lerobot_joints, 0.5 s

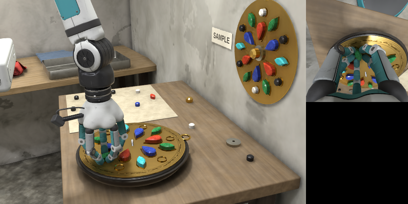R joints 39 30 131 -1 18 -82, 358 -239 57, 0 -1 -100, 71 70 -1, 26, tips 0 -20 147, 21 -6 147, 14 18 147, -13 16 147, -13 -4 147. Torso joints 748. Base. Camera 258 -916 470, 30 88 -38, 94 -33 -3
{"j1.pos": 38.6, "j2.pos": 30.0, "j3.pos": 131.0, "j4.pos": -1.1, "j5.pos": 18.5, "j6.pos": -82.3, "grip.pos": 16, "thumb_x.pos": 0.0, "thumb_y.pos": -19.7, "thumb_z.pos": 146.8, "index_x.pos": 20.9, "index_y.pos": -6.0, "index_z.pos": 147.1, "middle_x.pos": 13.7, "middle_y.pos": 17.9, "middle_z.pos": 146.6, "ring_x.pos": -12.7, "ring_y.pos": 16.3, "ring_z.pos": 146.6, "little_x.pos": -13.3, "little_y.pos": -4.1, "little_z.pos": 146.6, "t1.pos": 748.4, "forward.pos": 0.0, "left.pos": 0.0, "turn_left.pos": 0.0}

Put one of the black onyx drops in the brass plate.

{"j1.pos": 38.6, "j2.pos": 30.0, "j3.pos": 131.0, "j4.pos": -1.1, "j5.pos": 18.5, "j6.pos": -82.3, "grip.pos": 24, "thumb_x.pos": 0.0, "thumb_y.pos": -26.7, "thumb_z.pos": 146.8, "index_x.pos": 25.3, "index_y.pos": -8.5, "index_z.pos": 147.0, "middle_x.pos": 16.2, "middle_y.pos": 22.6, "middle_z.pos": 146.5, "ring_x.pos": -15.8, "ring_y.pos": 21.6, "ring_z.pos": 146.5, "little_x.pos": -24.8, "little_y.pos": -8.3, "little_z.pos": 146.5, "t1.pos": 748.4, "forward.pos": 0.0, "left.pos": 0.2, "turn_left.pos": 0.0}
